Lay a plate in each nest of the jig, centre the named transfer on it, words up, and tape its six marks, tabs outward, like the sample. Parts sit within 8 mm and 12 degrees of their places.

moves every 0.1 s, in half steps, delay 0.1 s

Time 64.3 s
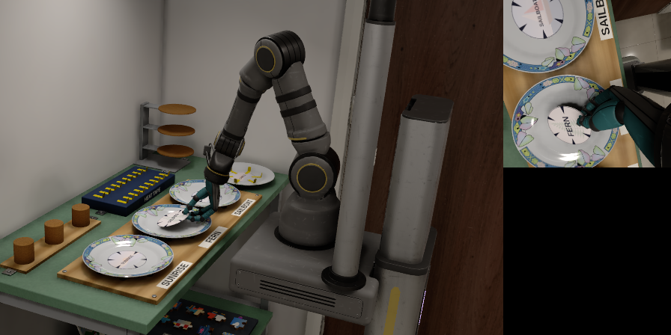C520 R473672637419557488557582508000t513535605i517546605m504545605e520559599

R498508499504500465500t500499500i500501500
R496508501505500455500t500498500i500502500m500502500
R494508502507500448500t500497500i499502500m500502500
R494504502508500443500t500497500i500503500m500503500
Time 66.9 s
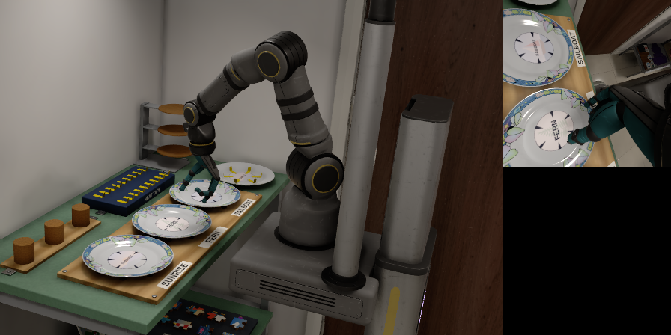C520 R476658637451587493586550513043t513502606i515579607m505537580e520558587

Rm500499495
Rm500500496
R499500502t500506501i500497501
R493500506502492499500t500512501i500492501
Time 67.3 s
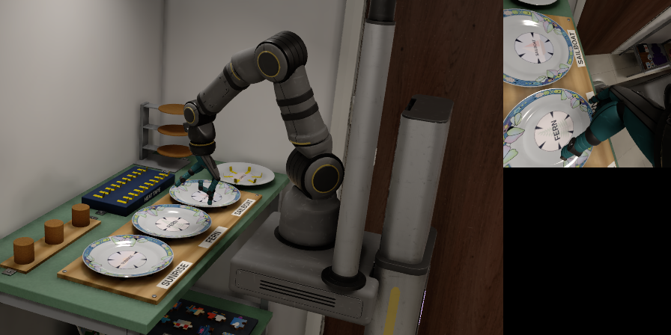C520 R476658637451587493586550513060t513490603i513588604m505536565e520558587

R487500512504478499500t500516501i500488501m500501499
R474502524508454500500t500513500i500489500
R459502537514430498500t500512500
R444504552518404499500t500513500i500493499
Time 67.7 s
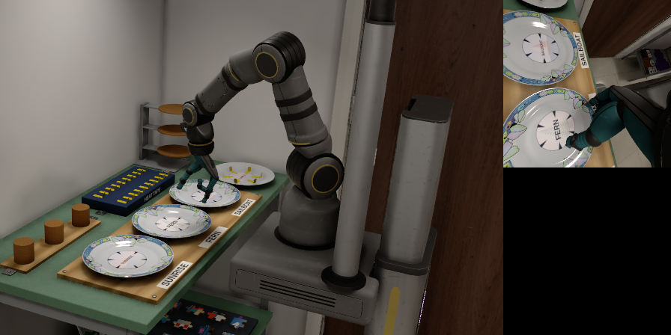C520 R475658638452587490585549521039t513505605i513576606m505537563e518559587

R431506562524382497500t500515500i500489500
R424506566527368498500i500488500
R421508570529360498500t500509500i500488500
R418510568529356498500t500507500i500488500
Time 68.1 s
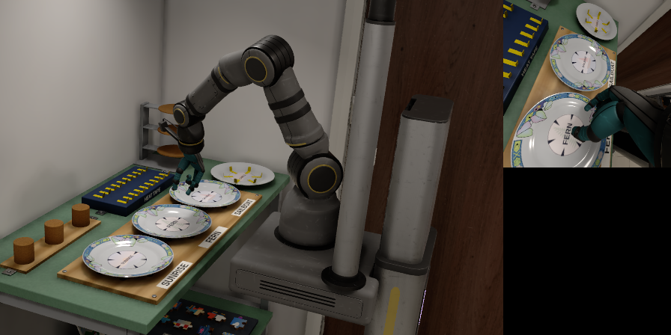C520 R466659646462589476561544566019t513520605i513565606m505537563e513562589

R416510569529356498500t500503500i500494500
R416512569529356498500t500503500i500494500
R416514569529356498500t500502499i500496499m500500499
R418518568531356499500t500504499i500495499m500500497
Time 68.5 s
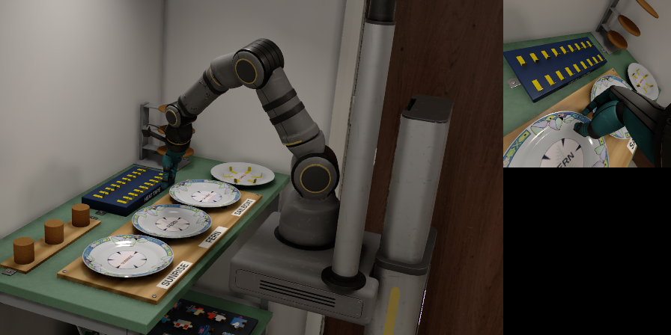C520 R454660655486594468499532595008t513525605i513555606m505537563e508565597

R417518566529356500500t500501500i500498500m500499500
R421520563529360500500t500503499i500497499m500500499
R428520559525370501500t500499500i500501500m500500502
R443530548520398503500
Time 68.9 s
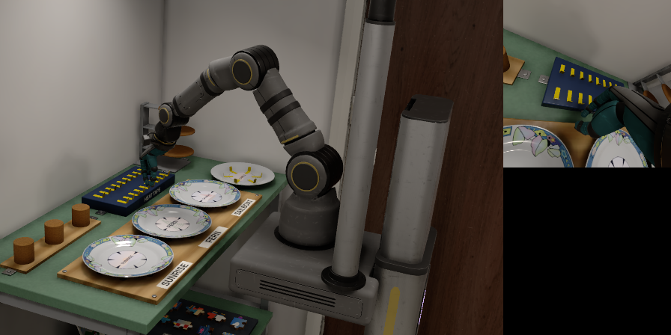C520 R443664665508598480434520572003t513528604i513551605m505536561e507571613

R460542535514430504500
R479546521
R490544509505482503500
R497530503
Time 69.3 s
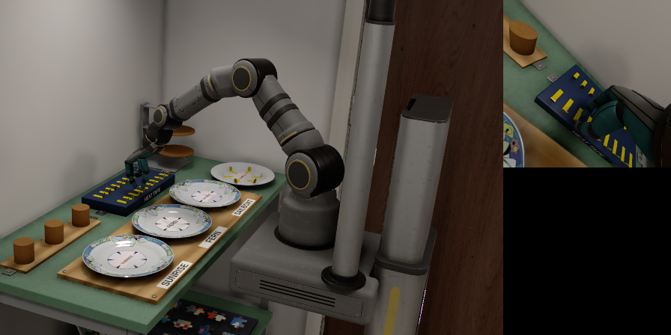C520 R436669671513599494408515537005t513527604i513552605m505537563e508579626

R498518501
hold
hold
hold
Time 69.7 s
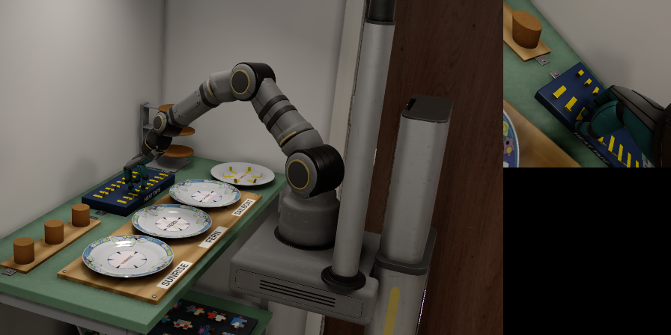C520 R435673672513599495407514535005t513527604i513552605m505537563e507581627

hold
Rt500503501i500497501
hold
Rt500504500i501495500
Rt500506500i501493500
